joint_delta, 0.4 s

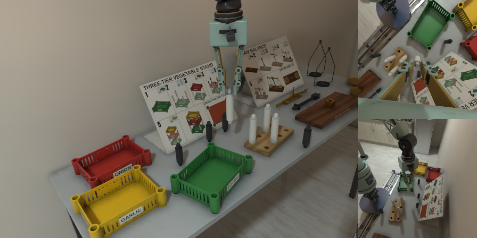R joints 10 25 116 -2 40 43, 665 -115 276, 0 -2 -100, 77 63 -2, 25. Torso joints 149. Base. Camera 21 591 683, 71 -51 -48, -62 -78 -9

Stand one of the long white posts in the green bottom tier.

R434526516518457552475 B500500500
